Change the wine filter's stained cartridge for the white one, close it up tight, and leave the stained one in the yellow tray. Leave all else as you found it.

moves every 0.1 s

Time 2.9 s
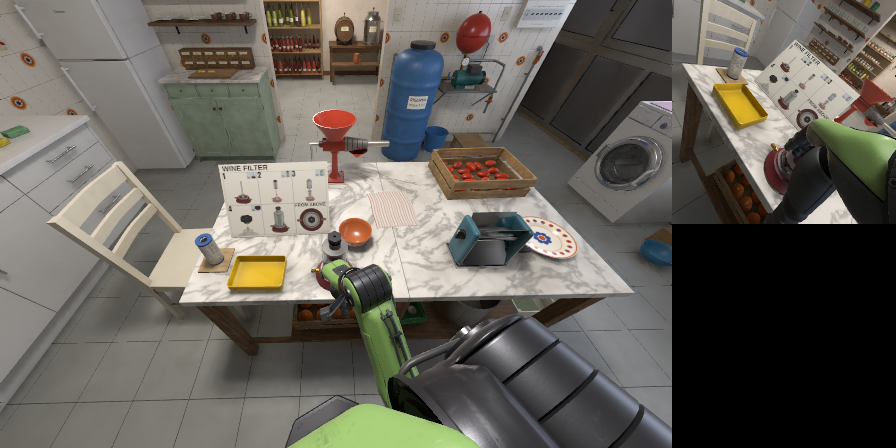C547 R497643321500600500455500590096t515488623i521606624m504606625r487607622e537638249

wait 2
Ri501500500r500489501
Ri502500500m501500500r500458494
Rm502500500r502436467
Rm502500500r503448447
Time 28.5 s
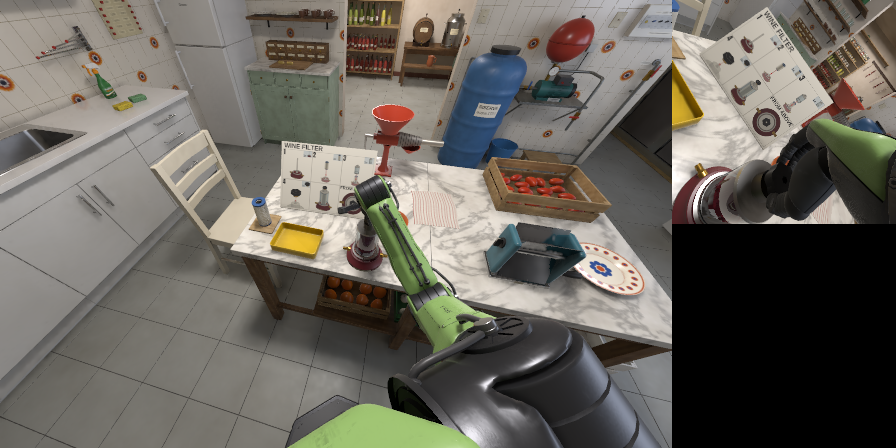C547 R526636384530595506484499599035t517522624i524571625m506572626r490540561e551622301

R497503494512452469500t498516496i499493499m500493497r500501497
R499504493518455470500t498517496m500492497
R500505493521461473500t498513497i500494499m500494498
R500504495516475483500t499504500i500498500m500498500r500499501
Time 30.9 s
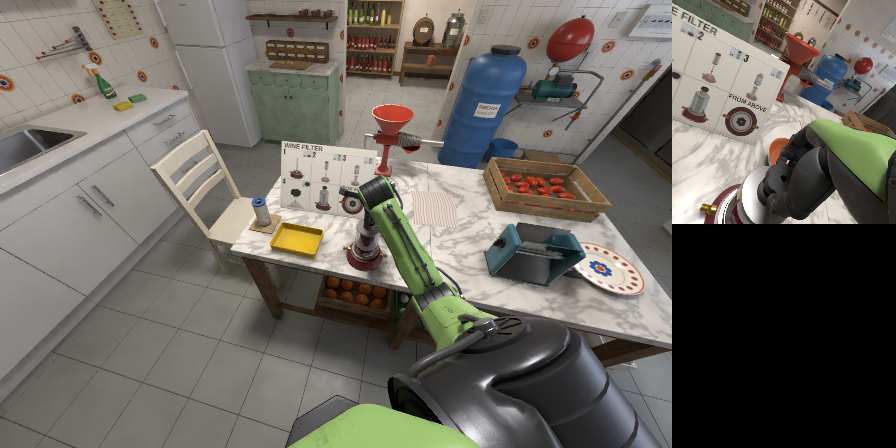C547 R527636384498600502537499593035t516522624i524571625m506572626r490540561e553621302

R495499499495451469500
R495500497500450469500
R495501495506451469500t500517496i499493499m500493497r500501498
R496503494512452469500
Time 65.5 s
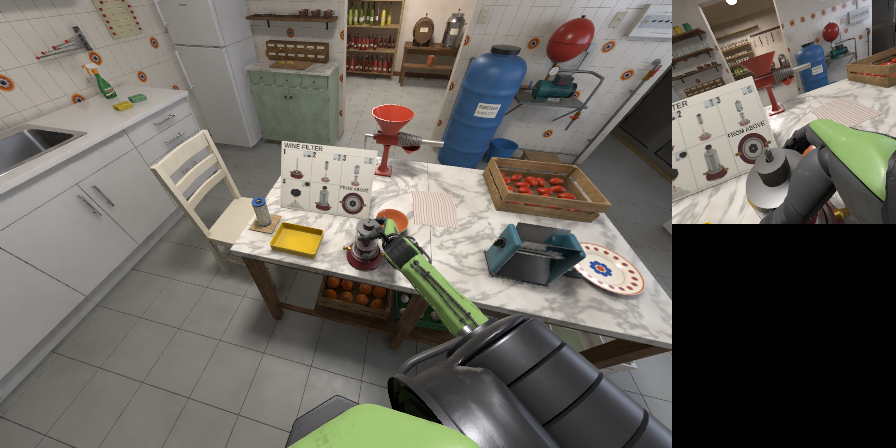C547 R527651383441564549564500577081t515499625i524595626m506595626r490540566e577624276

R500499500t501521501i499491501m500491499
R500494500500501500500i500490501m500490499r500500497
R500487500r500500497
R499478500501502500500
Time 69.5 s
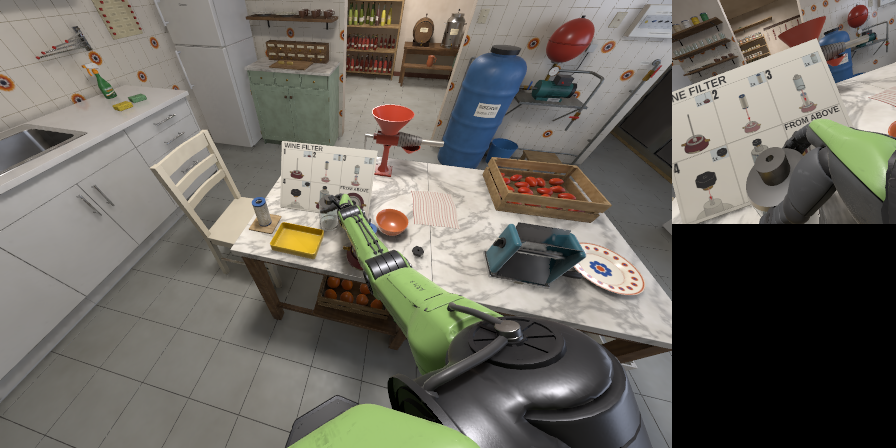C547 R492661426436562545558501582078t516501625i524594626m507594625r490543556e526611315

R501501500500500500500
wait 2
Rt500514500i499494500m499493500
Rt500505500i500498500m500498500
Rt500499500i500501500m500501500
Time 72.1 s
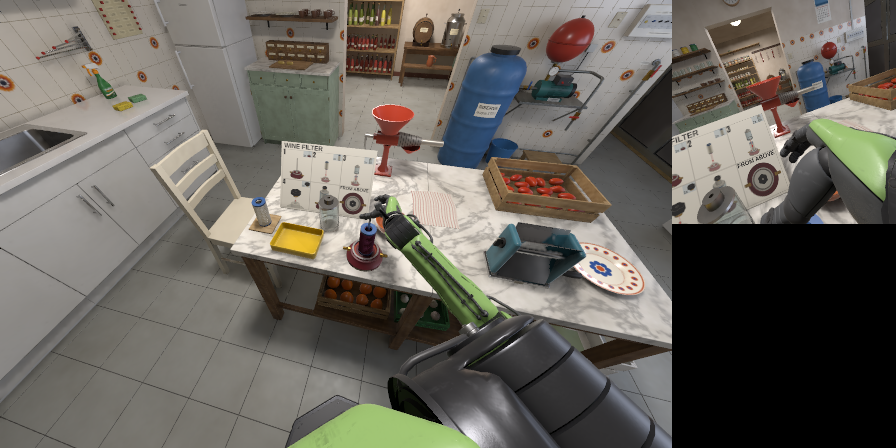C547 R529633388443560556566493575073t515503625i524591626m506591625r490540566e578620284

R531511458497497504500i500501500
R529516462494495501500
R521518472494495499500
R512517483496496499500
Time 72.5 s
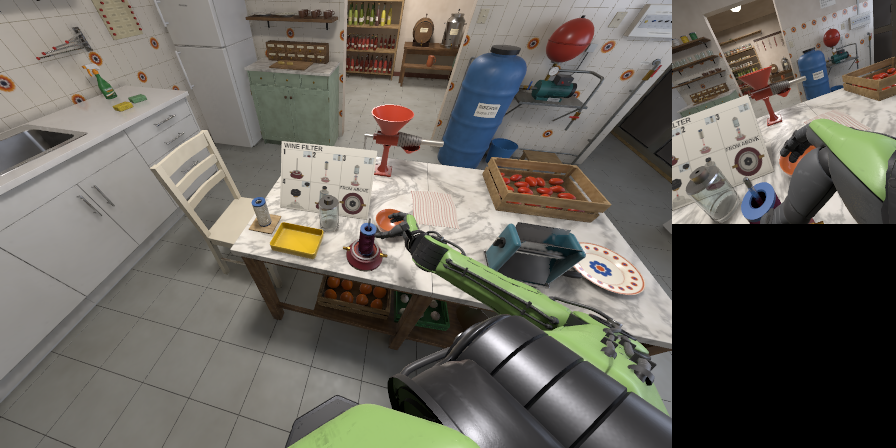C547 R539639374439563548561499579074t515502625i524591626m507591625r490540566e600602277

R505511492
R502504497499499500500
R501501499
hold
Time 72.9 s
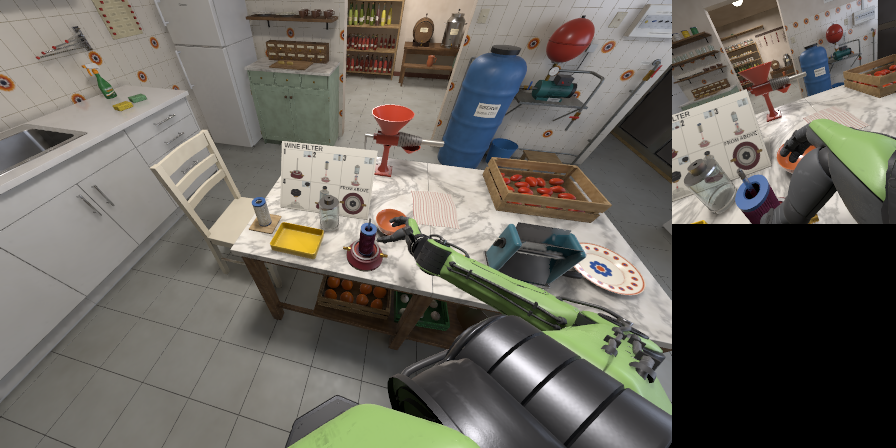C547 R540641373438564546560500580074t515502625i524591626m507591625r490540566e603599276

R500501501t500504500i500497500m500496500
R494506504500503499500i500496500m500495500
R487513509500505499500t500504500i500496500m500495500
R481519514t500504500i500496500m500496500
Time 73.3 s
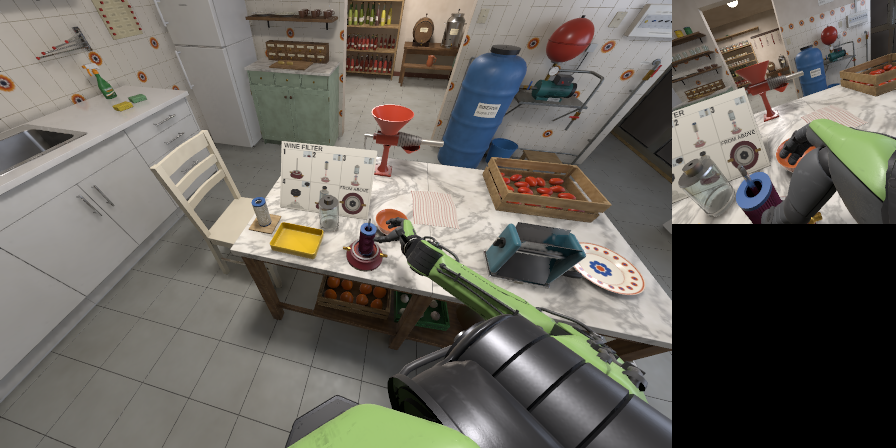C547 R537645376441564549564500577066t515506625i524587626m506587625r490540566e596608274

R479522516t500507500m500497500r500500499
R480520515t500502500m500499500r501500500
R484516513500499500500t500508500i499496500m500496500r500500499
R489512510t500498500i500499500m500501500r500500501
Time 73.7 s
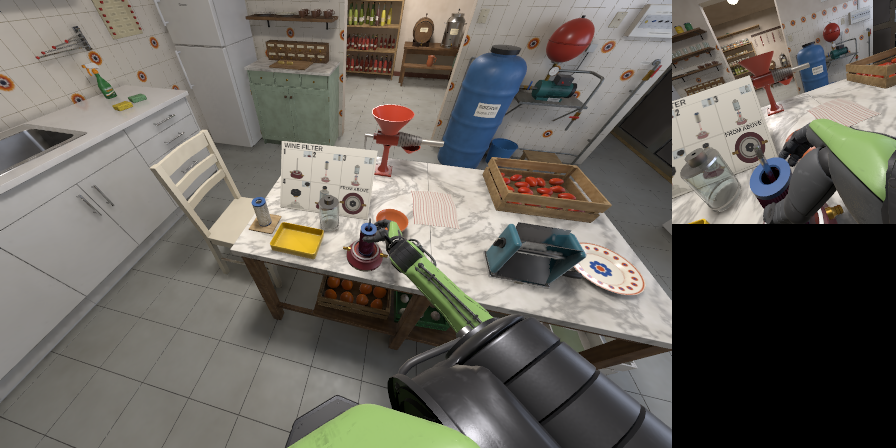C547 R529653381441564548563500578056t515512625i524584626m506583625r490540565e580622274

R492509507m500501500
Rm500502500
R498501501500500500500i500501500
hold
Rt500508500i500492500m500492500
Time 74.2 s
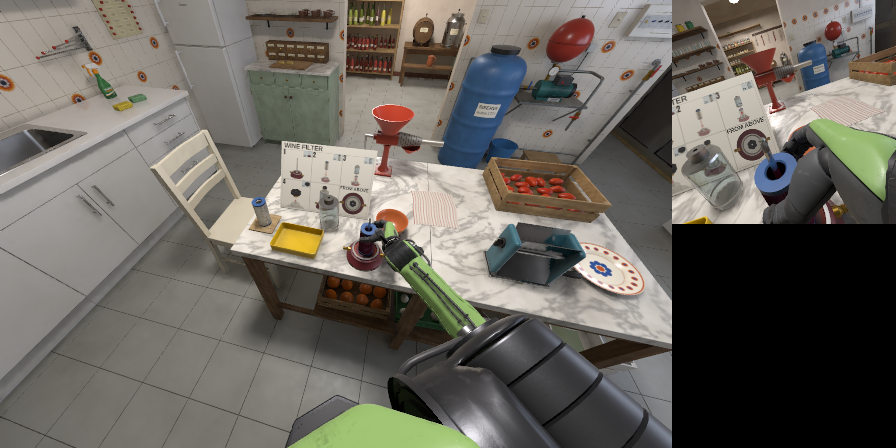C547 R527655383440564548563500578061t515509625i524584626m506585625r490540566e576624275

Rt500503500i500499500m500498500
Rt500512499i500495500m500494499r500500498
Rt500504500i500495500m500495500r500500499
Rt500504500i500495500m500495500
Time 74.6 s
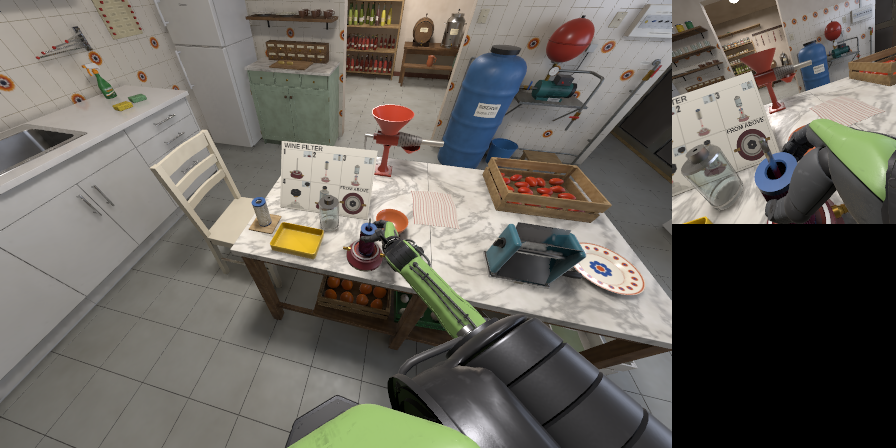C547 R527655383440564548563500578049t515516624i524580626m506580625r490540565e576624275

Rt500506499i500497499m500497499
Rt501519497i499494499m500494498r500500498
Rt502529493i499488498m499489497r500500497
R500496500t502529493i498487498m499488497
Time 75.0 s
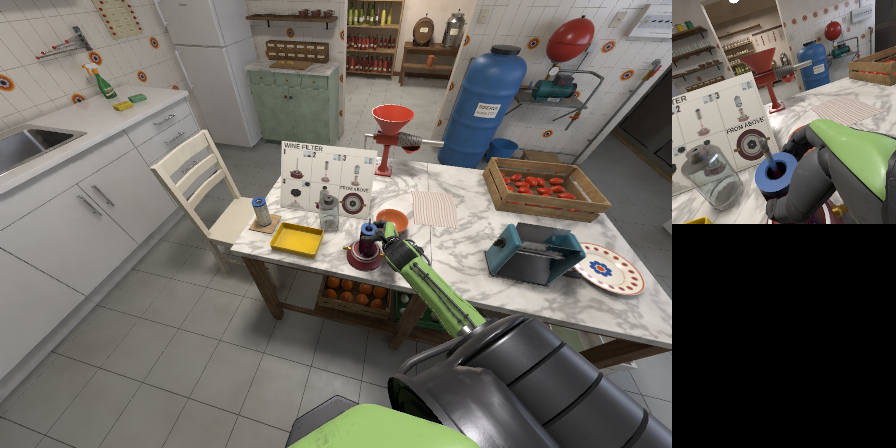C547 R527655383440564548563500578047t515517624i524579625m506579625r490540564e576624275

R500490500500501500500t502529493i498484498m499485497r500500497
R500483500500502500500r500500497
R499477499500503500500
R499468499500504500500r500501497
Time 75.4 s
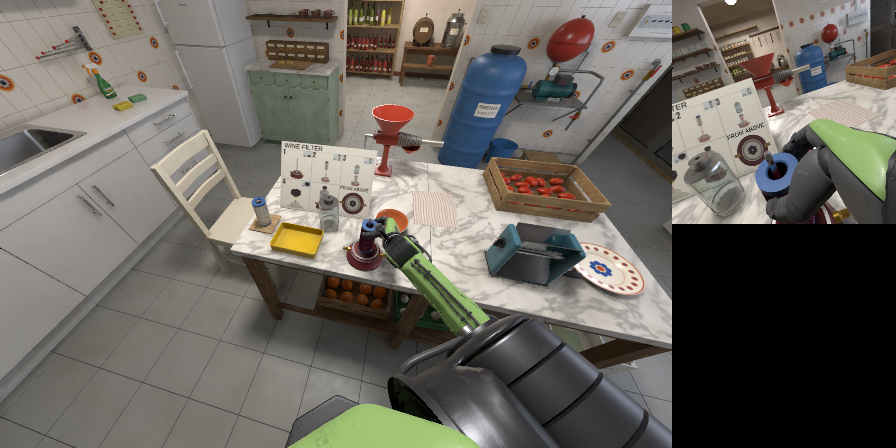C547 R528649383442565549565500576046t515517624i523578626m505578625r490540560e578623276

R499457499500507500500
R498449499500509500500t502527493i499486497m500487496r500501497
R498446499500510500500
R498447499500510500500t502526494i499487498r500501498
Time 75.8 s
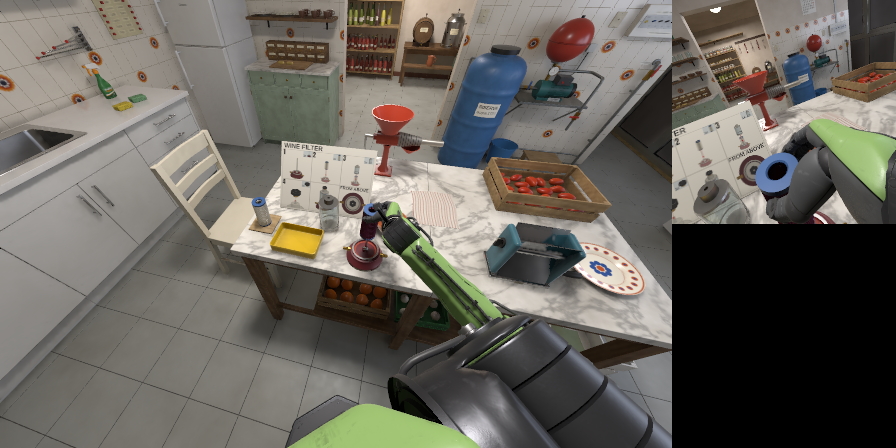C547 R527629383448565556574500568046t515517624i523578625m506578625r490541557e579619283

R498447500500509500500m500488497
R499454500500508500500t502527493r500502499
R499465500500506500500
R499478500
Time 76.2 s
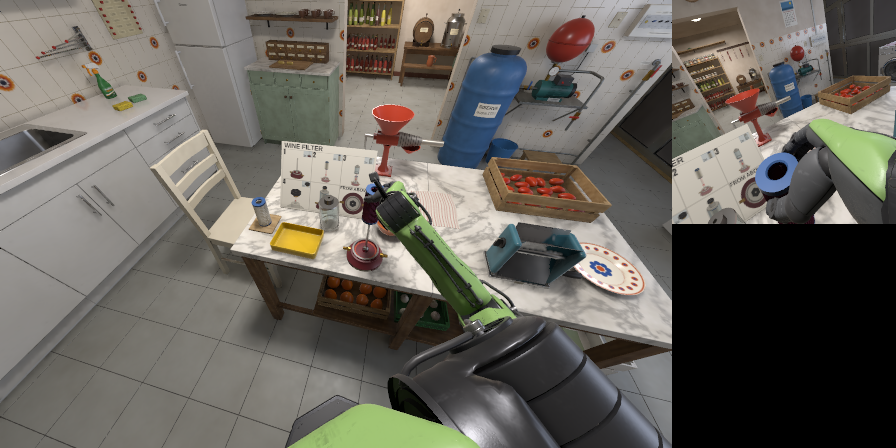C547 R527610383455565562581500559046t515517624i523578625m506578625r490543556e574618293

R500489499500501500500
hold
hold
hold
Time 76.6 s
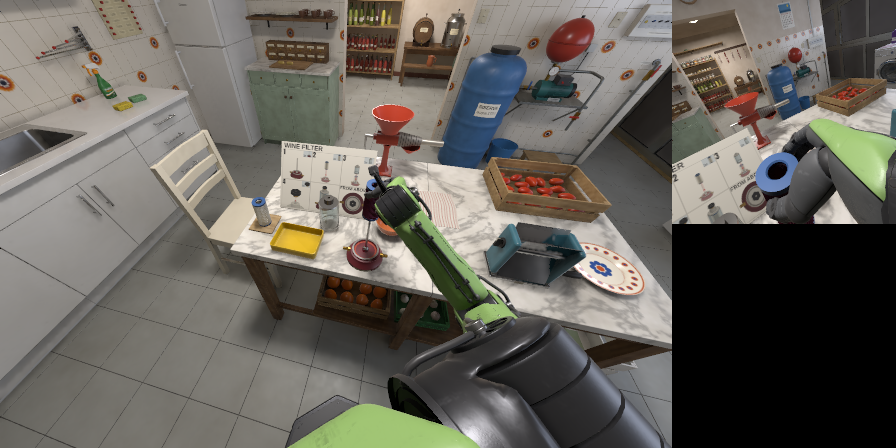C547 R527607382456565562582500558046t515517624i523579625m506578625r490544556e573617295

R489496504500496499500
R477493508500492498500
R462496512499488498500
R451503516499486499500
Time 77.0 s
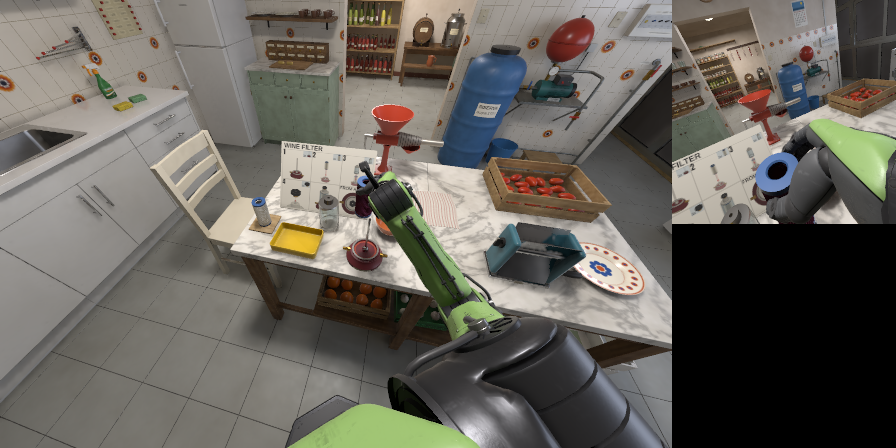C547 R518606385451566557575499566046t515517624i523579625m506578625r490544556e563620298

R447513517499484500500
R448522517499485500500
R449528516500485500500
R450531514501486500500t502526494m501487497
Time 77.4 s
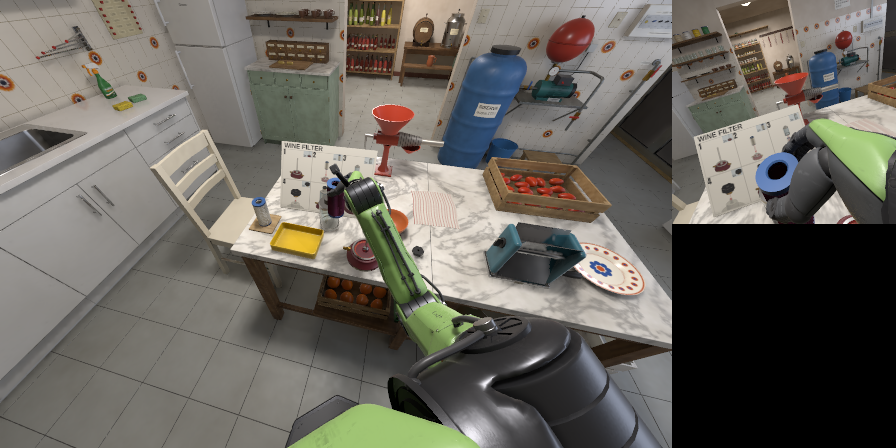C547 R496614392440567544559499581046t515517624i523579625m506578625r490544556e542625298

R452534513500488501500
R452536513500489501500
R453538512500490500500
R456540510500491500500
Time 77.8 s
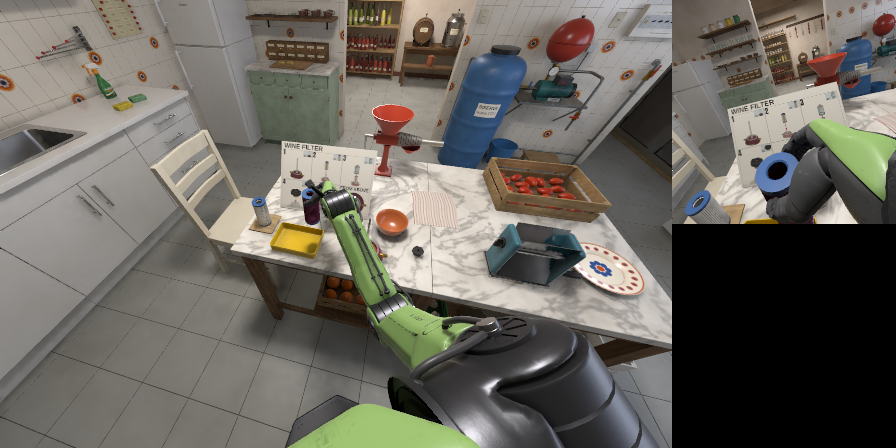C547 R475629397434567533545499589046t515517624i524579625m507578625r490544556e527626297

R460542509501492501500t502525495
R465543507501494501500
R476536504500496500500
R487526502500498500500
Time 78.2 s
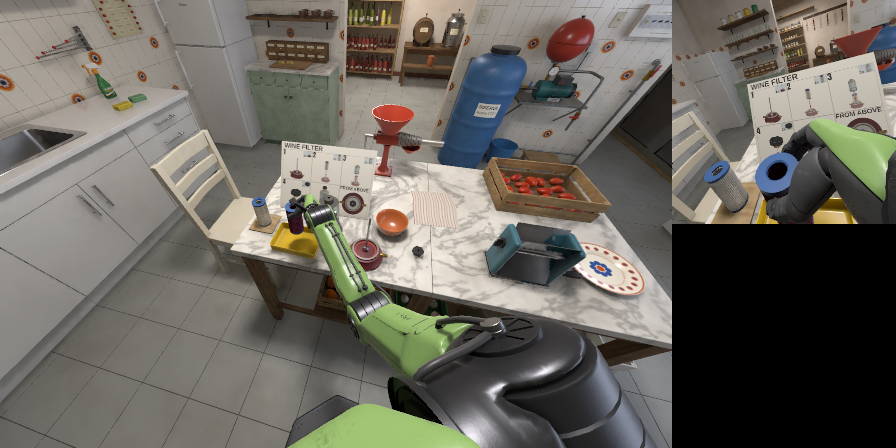C547 R460646400431567527536499593047t515517624i524578625m507578625r490544556e517624297

R496514501
R500505500500500500500
hold
hold
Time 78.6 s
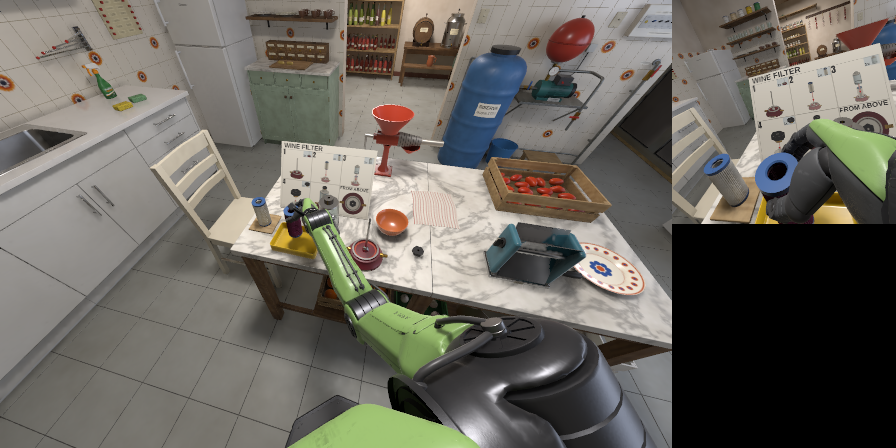C547 R459649400430567527535499594047t515517625i524578625m507578625r490544556e516624298

R500510500
R500521500
R500526499
R500524500
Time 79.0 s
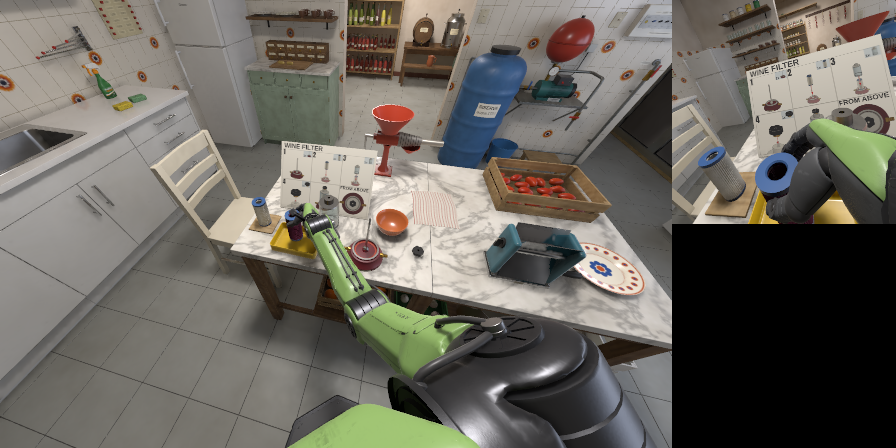C547 R459657400430567526535499594047t515517625i524578625m507578625r490544556e516624298

R500519500
R500512500
R500509499500500500500
R500508500
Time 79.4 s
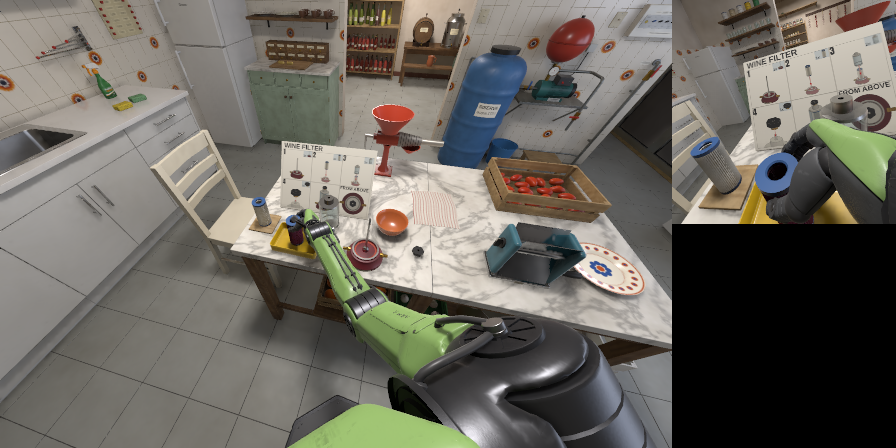C547 R459663400430566526535499594047t515517625i524578625m507578625r490544556e516623298

R500505500t503526494
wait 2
Rt501514498i499493499m500493499
Rt499500500i499500500m500499500
Rt500498500i500502500m500501500
Rt500497500i500503500m500503500
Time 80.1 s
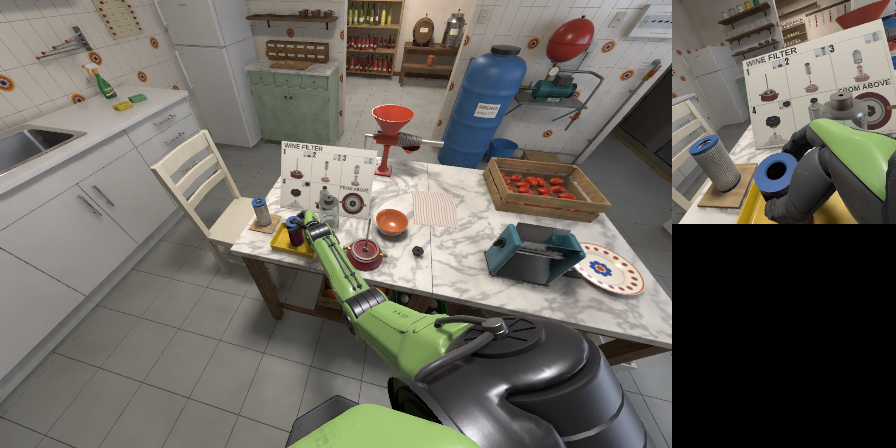C547 R459664401430566526535499594050t516515625i524580625m507579625r490544556e516623299

Rt500497500i500504500m500504500
Rt499493500i500506500m500507500r500499502
Rt499495500i500503500m500504500r500499505
Rr500499505
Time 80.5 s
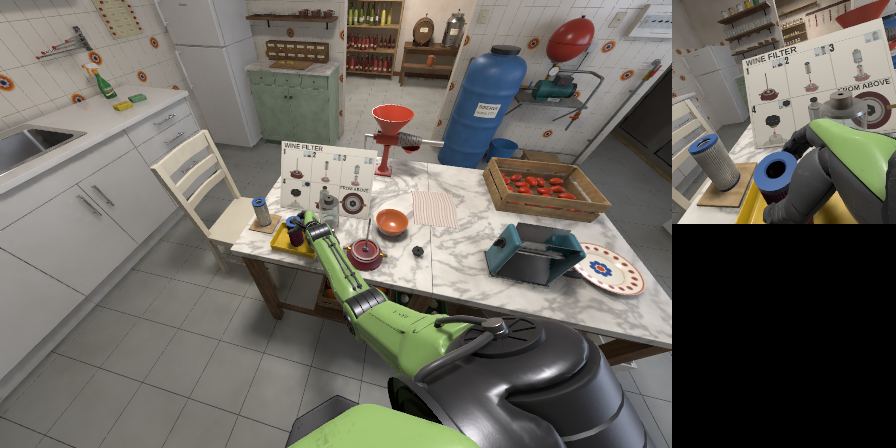C547 R459664400430567526535499594061t515509625i524585625m507585625r490543558e516623299

Rr500499505
Rr500499505
R503496498t500494500i500506500m499506500r500499504
R510490496500501500500r500499503
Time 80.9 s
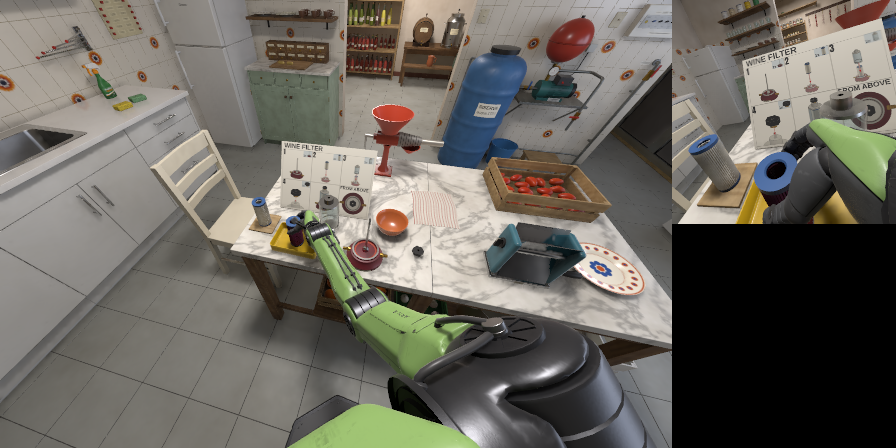C547 R459664400430567526535499594064t515507625i524586626m507586625r490541564e516623298

R518483493500502500500r500499502
R523478491500503500500m500502500
R522473491500504501500
R517469493500504502500
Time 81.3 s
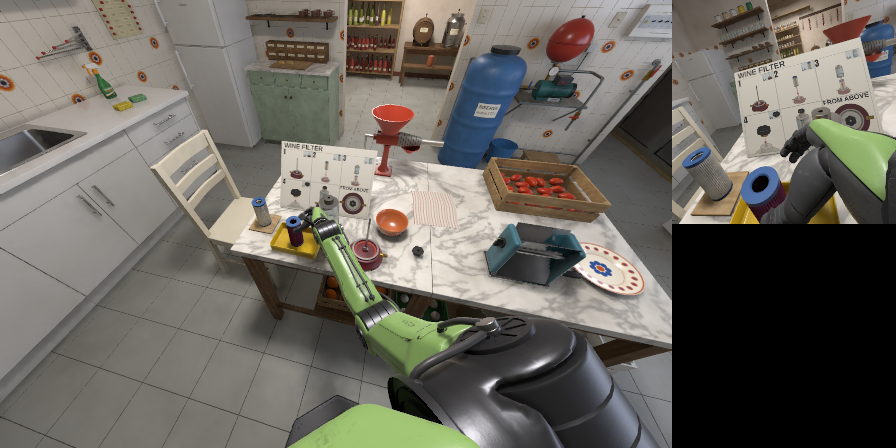C547 R468655397431566530539499592073t515503625i524591625m506591625r490540566e523628293

R509469496
R502474498500500499500
R499483500500499498500
R498492500
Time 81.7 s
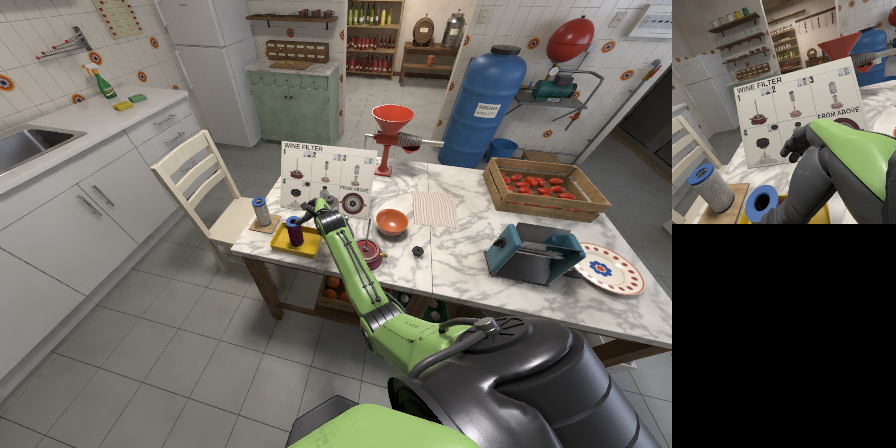C547 R470644396432567531540499591073t515503625i524591625m506591625r490540566e525628293

R499498500
hold
hold
B502500504
B508500516
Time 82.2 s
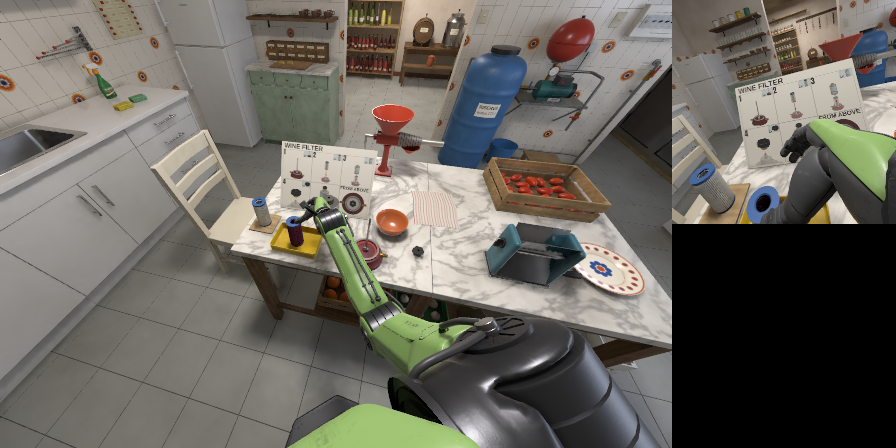C547 R470643396432567531540499592073t515503625i524591625m506591625r490540566e524628293

B517500533
R497501502 B525501549
R496502503 B530501559
B533502564
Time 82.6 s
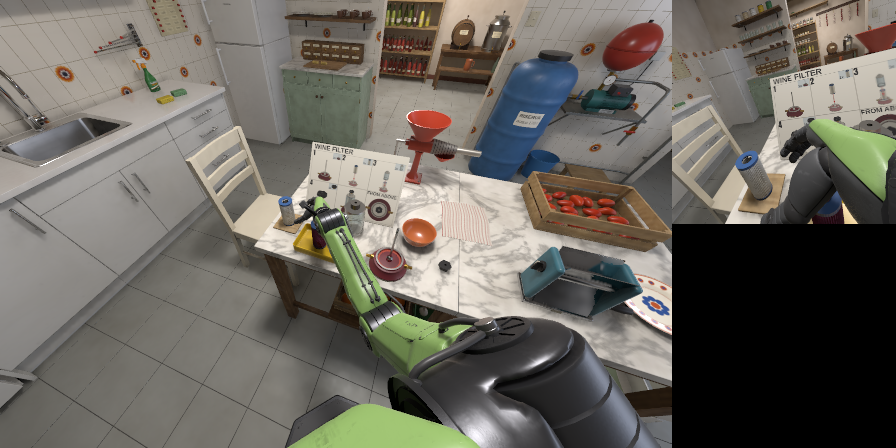C548 R470644396432567530540499592074t515503625i524591625m506591625r490540566e522628295

R499500499 B533502565
B531502561
B526501550
B519501536
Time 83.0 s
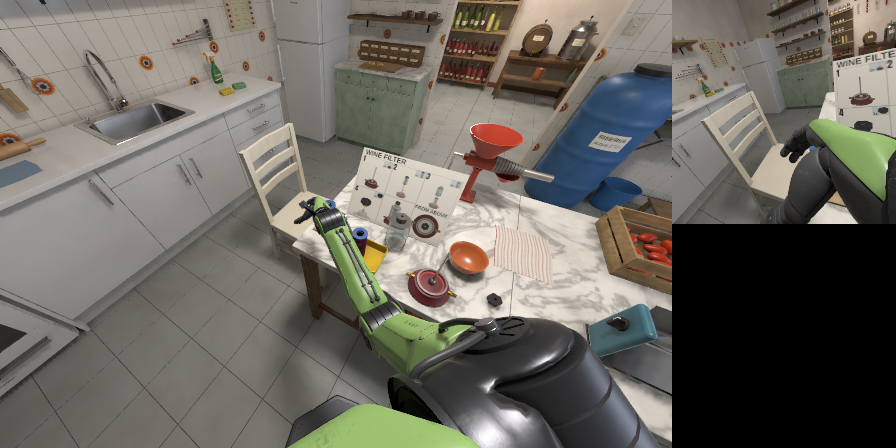C548 R470644396432567530540499592074t515503625i524591625m506591625r490540566e525628293

R502499499 B510500520
hold
R503498498
hold
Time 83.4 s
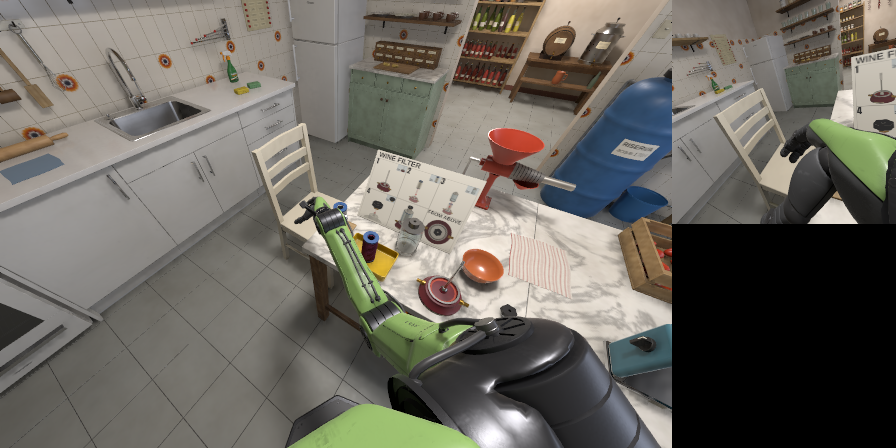C547 R470643396432567530540499592074t515503625i524591625m506591625r490540566e524628293

hold
hold
hold
R500499499
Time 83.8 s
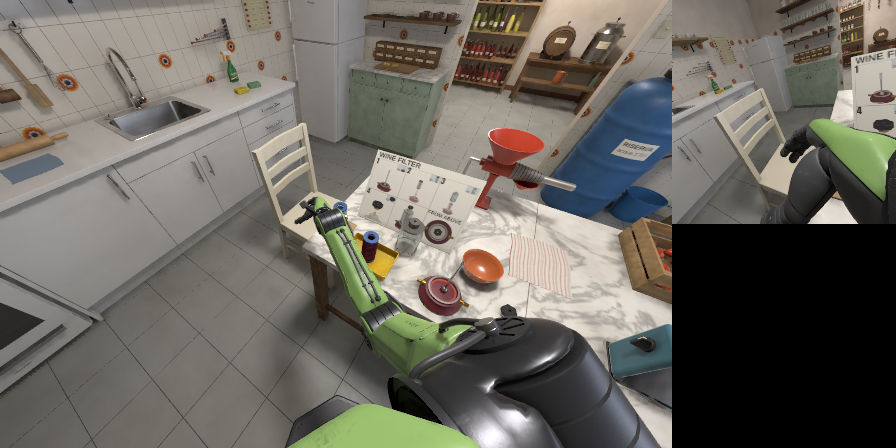C547 R470644396432567531540499592074t515503625i524591625m506591625r490540566e525628293

hold
hold
hold
R512501503500503501500
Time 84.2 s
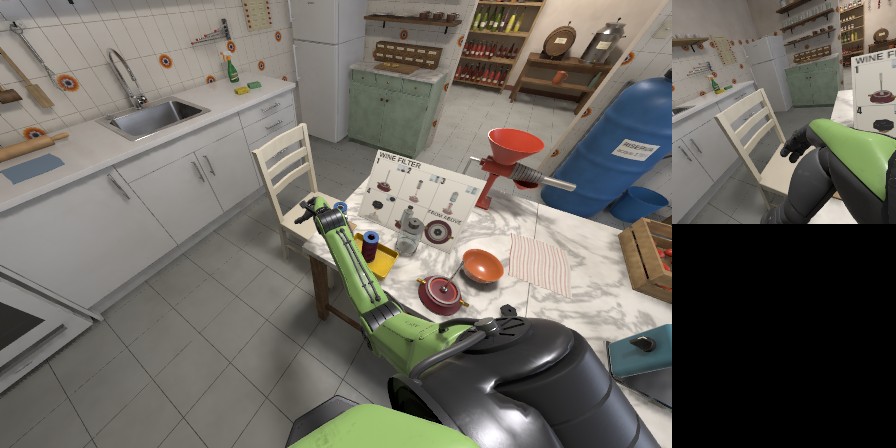C547 R470644396432567530540499592074t515503625i524591625m506591625r490540566e525628293

R526502506500506501500
R542503510500509501500
R553504513501511502500
R559504514501512501500
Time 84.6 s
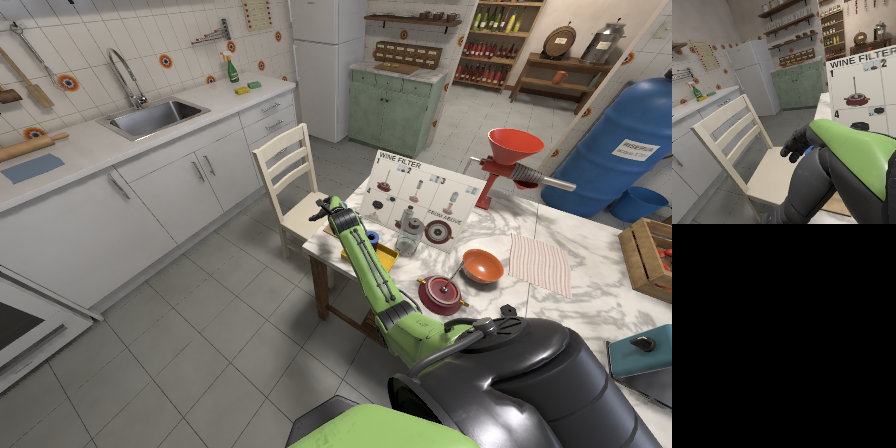C547 R486645400435565539551500586074t515503625i524591625m506591625r490540566e535628294

R561504514500512500500
R560505514500511500500
R556506515500510500500
R542508515500508500500
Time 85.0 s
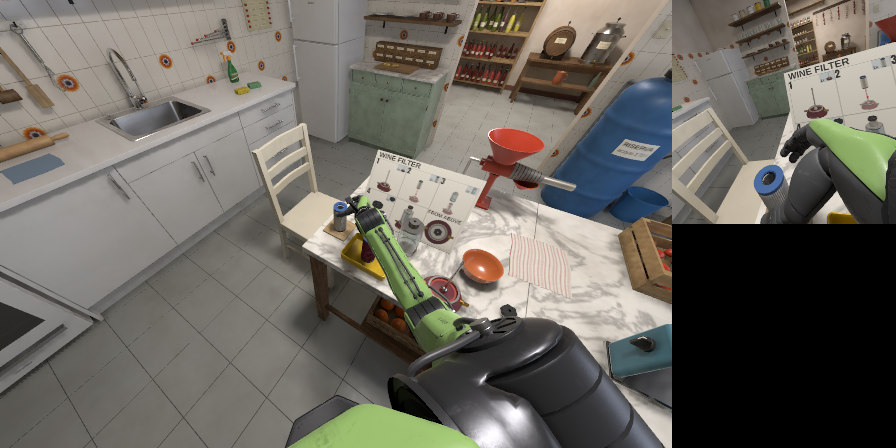C547 R511647407441565549564500577074t515503625i524591625m506591625r490540566e550626295

R526508513500505500500
R512505508
hold
hold
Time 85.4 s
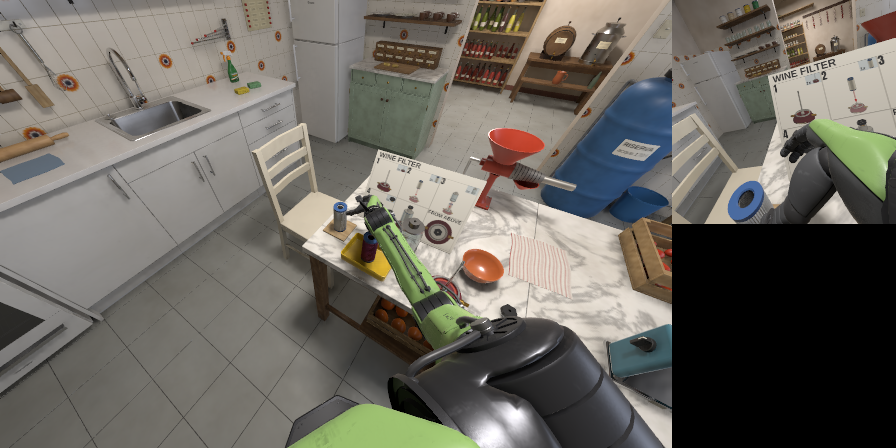C547 R518649410444565552567500574074t515503625i524591625m506591625r490540566e553624297

hold
R492506505500498500500t500503500i500496500m500496500
R484513509500497500500t500504500i500495500m500495500
R478519513500496500500m500495500
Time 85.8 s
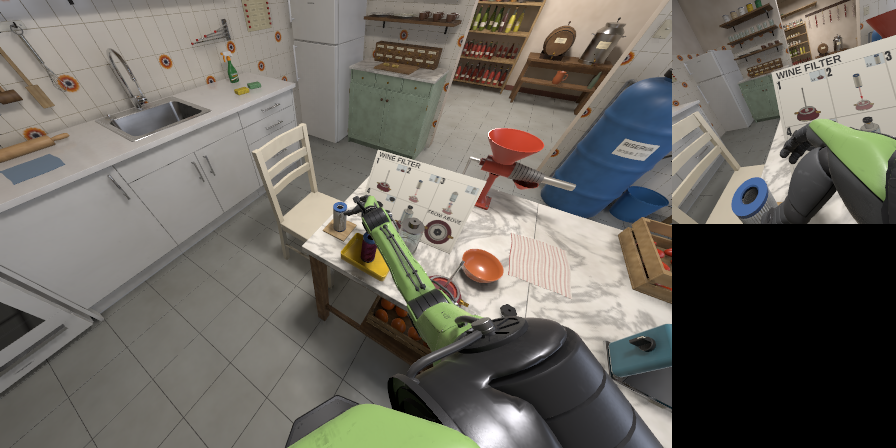C547 R514652412442564550566500575069t515505625i524588625m506588625r490540566e549624299

R477520514500496500500t500504500i500497500m500497500
R480519514500496500500
R484516512500497500500t500512500i500494500m500494499r500500498
R488513509t500501500i500499500m500498500r499500500
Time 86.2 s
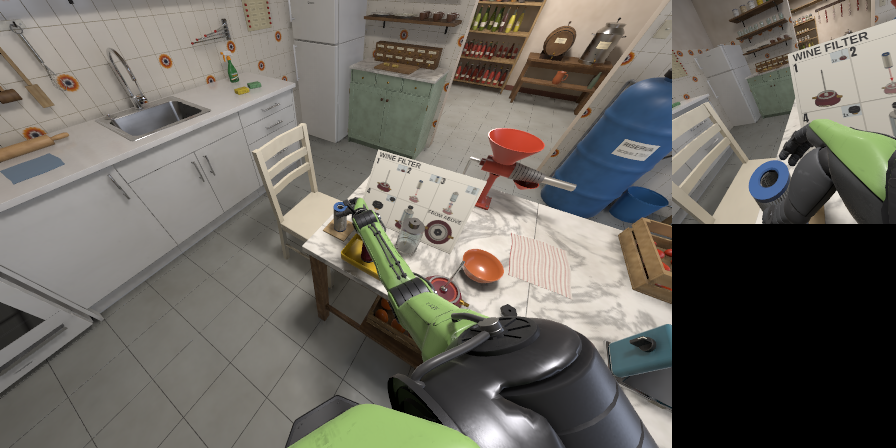C547 R506660418440564547561500579060t515510625i524584625m506585625r490540566e539621305

R492509507500499500500t500510499i500495500m500495499r500500499
R496505504t500495500i500503500m500503501r500500501
hold
hold
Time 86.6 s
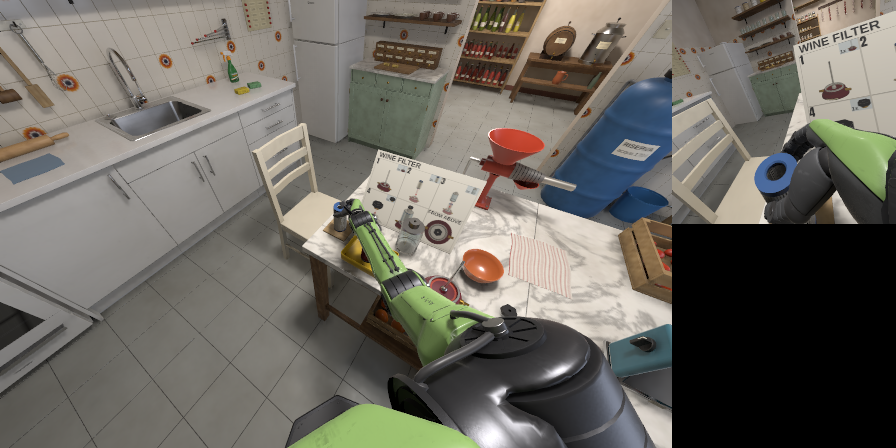C547 R504663420439564546561500580058t515511625i524584626m506584626r490540566e536619307

R500499500t500504500i500495500m500495500
Rt500510500i500489500m500489500
Rt500507499i500497500m500496499
Rt500499500i500498500m500499500
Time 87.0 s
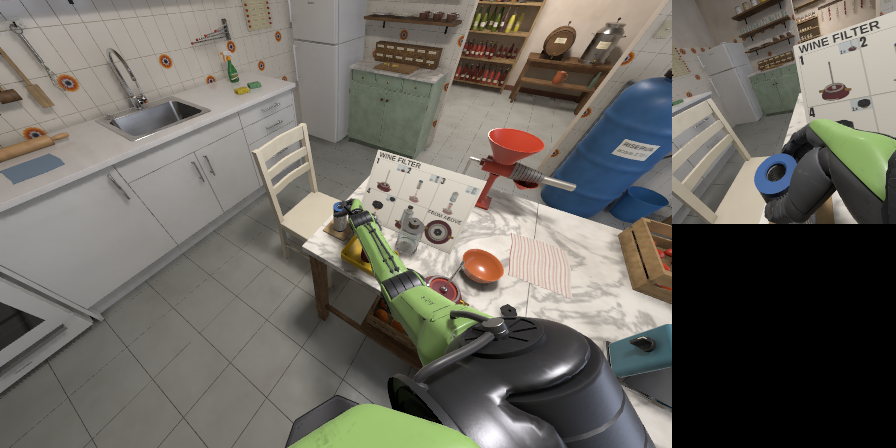C547 R504663420439564546561500580050t515514625i524579626m506579626r490540566e536619307

Rt500508499i500496499m500495498
Rt501518497i499489498m500488497r500500497
Rt502530493i499485497m500485496
Rr500500497
